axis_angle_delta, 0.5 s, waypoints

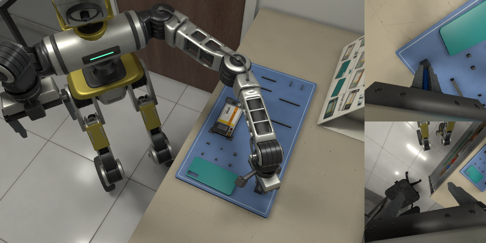R 359 -184 381, 0 0 -100, 0 100 0, 110. L 602 308 54, 0 5 -100, -100 9 0, 12. Base. Camera 910 -45 1059, -52 19 -83, 40 92 -4

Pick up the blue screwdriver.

right position: 0.0 0.0 0.0
left position: 0.0 0.0 1.0; rotation: -0.50 -0.87 -0.04 0.2; gripper: 0.9
base: 0.0 0.0 0.0
